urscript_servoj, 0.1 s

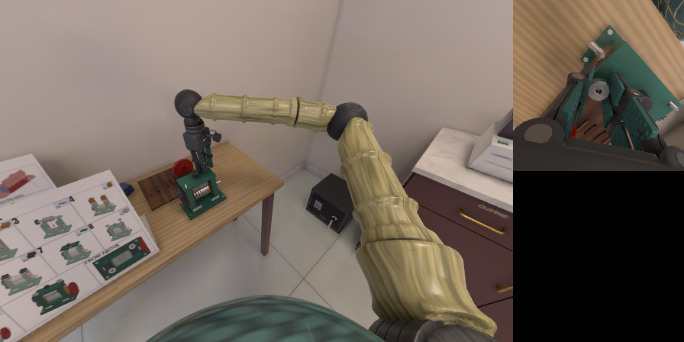R joints 100 24 92 100 101 94 -157, 693 62 944, -1 1 -100, -81 58 2, 23. Torso joints 502. Camera 132 -19 1360, 74 -17 -65, -23 -97 0
servoj([1.7399, 0.4142, 1.6051, 1.7470, 1.7575, 1.6403, -2.7450])
rq_move(204)
set_torso([0.502])

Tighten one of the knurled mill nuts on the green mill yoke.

servoj([1.7595, 0.4152, 1.5776, 1.7418, 1.7698, 1.6177, -2.3281])
rq_move(224)
set_torso([0.503])
